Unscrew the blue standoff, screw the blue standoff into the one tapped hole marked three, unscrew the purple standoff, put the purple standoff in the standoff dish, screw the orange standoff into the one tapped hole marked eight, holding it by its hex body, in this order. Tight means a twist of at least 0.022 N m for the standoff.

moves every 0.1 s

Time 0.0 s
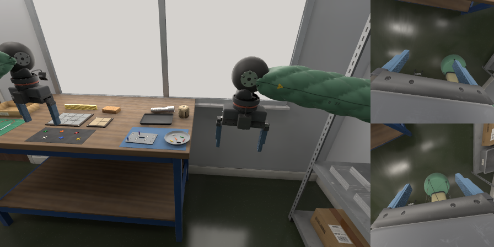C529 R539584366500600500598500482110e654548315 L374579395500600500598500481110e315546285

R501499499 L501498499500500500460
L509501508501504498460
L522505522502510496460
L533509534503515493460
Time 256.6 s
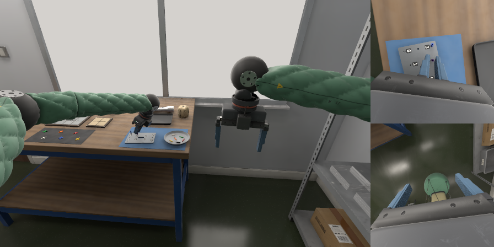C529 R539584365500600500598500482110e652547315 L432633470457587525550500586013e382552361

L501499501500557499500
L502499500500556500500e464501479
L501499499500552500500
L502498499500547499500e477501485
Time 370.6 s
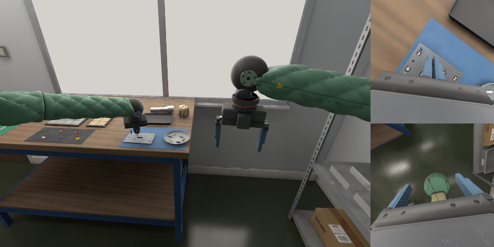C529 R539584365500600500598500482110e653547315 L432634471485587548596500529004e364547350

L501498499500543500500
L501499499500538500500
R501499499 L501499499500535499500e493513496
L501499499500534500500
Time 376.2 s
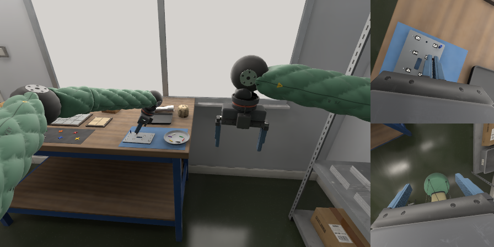C529 R538584365500600500598500482110e652547315 L431634470450586502503500600004e395551366

L500498500499556500500e466491486
L500499500500557500500e461493482
L501498500499556500500
L501498499499556499500e461502479
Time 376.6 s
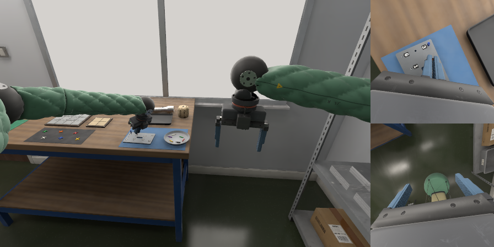C529 R539584366500600500598500482110e652547315 L432634471467586538576501565004e376546357

L501498499499556499500
L501498499500550500500e473502483
L502499499500545500500
L502499499500541500500e487508492
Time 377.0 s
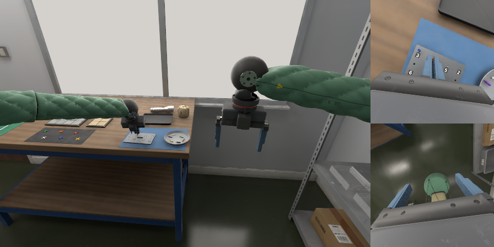C529 R539584366500600500598500482110e653547315 L433634471501587550600500499004e361546348

L501499500500536500500
L501499499500534500500
L501499499500534500500
L500499499500533500500
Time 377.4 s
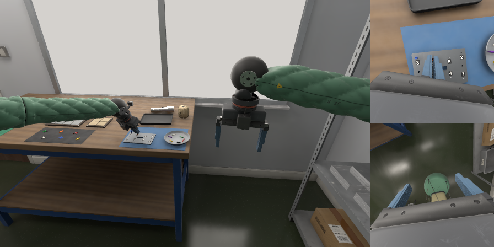C529 R539584366500600500598500482110e653548315 L433634471525587543587500450004e354550343

L501499499501533500500e502533504
Re497503503 L501499499501534500500e505544505
L501498499500536500500e512549509
L501498499500538500500e520549513
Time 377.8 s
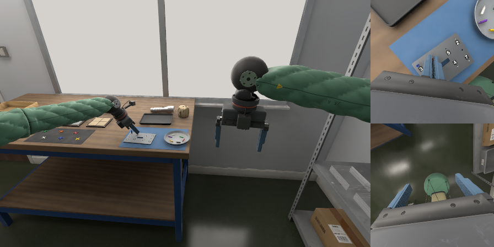C529 R539584366500600500598500482110e653547315 L433634471543587525551500414004e354565343

L501499498500539500500e528545517
L501499497500542500500
L501499497500546500500
L502499498501549500500
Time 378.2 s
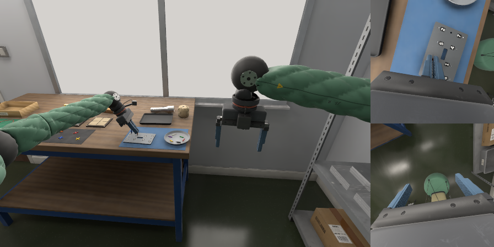C529 R539584366500600500598500482110e653547315 L433634470550586494488499401004e365577350

L502499498501550500500e568501540
L501498498501539500500
L501498499501520501500
hold
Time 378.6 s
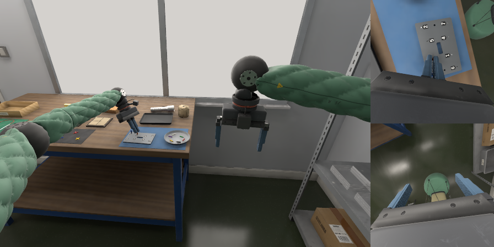C529 R539584365500600500598500481110e652547314 L433633470542586472446500416004e382576360

R499498497 L500498498
R501498498 L502498499
R501499499 L501498499500500500510
L501498499500500500509
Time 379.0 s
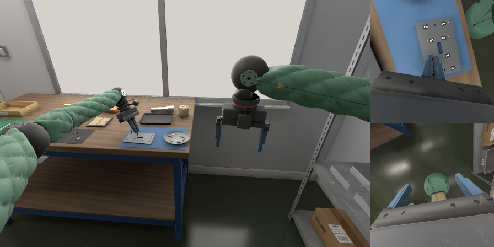C529 R539584365500600500598500482110e653547315 L433634470542586473446500416004e382576360

R501499499
hold
L501498498500488500500
L501498499500469500500e477506487
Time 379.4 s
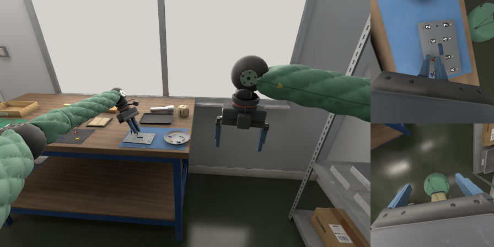C529 R539584365500600500598500482110e652547314 L433634470545587478457500410013e380576359

L499498499500454500500
R500498498 L500497500501451500500e461502475
L501498500501452500500e467494478
L501497500500454500500
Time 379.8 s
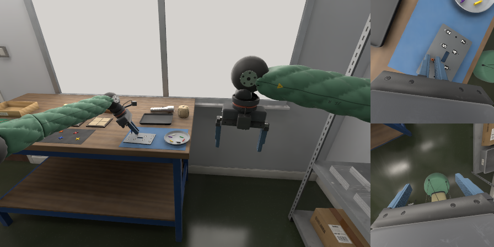C529 R539584365500600500598500482110e653547315 L434634471549587508516500401013e361575347

R503500500 L501498500500457499500
R502499499 L501498500500460499500e489491492
L500498500500462500500
L500497499501464500500
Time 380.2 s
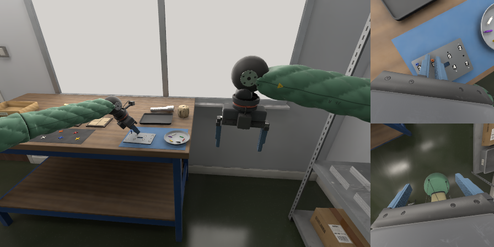C529 R539584366500600500598500482110e653548315 L433634471533587537574500433013e352569341

L500498498501465500500
L500497499500464500500e508503506
R501499499 L501498499500464500500e514517511
L501499499500460500500e519534512
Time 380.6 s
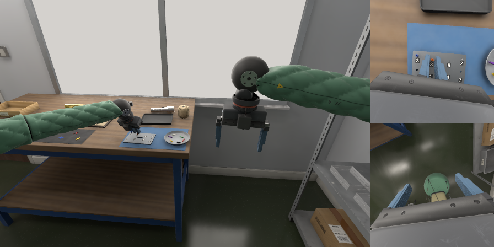C529 R539584366500600500598500482110e653547315 L433633471510587549598500479013e352570342

L500499499500455500500e527547515
L499499499500450500500
L499499498500448501500
L500496498500447501500
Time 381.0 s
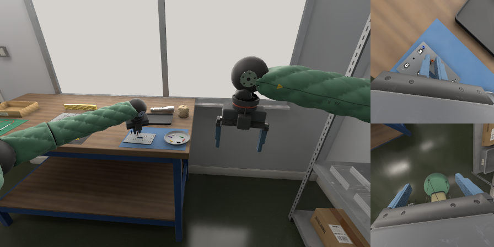C529 R539585366500600500598500482110e653548315 L432634471475587543587500550013e363582348

L500497497500447501500e551506531
L500498497500458501487e544501526
L501497498500478501500
hold
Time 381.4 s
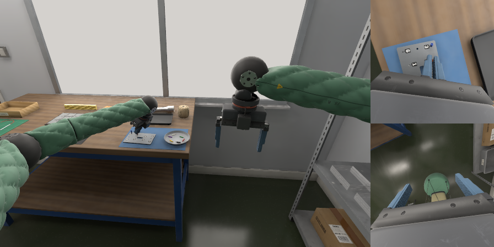C529 R539585365500600500598500481110e652548315 L432634471458586527554500584004e375583356

R499498498 L500497498
L500498499500513500500
L501498500500535500500e478497488
L501498499500550500500
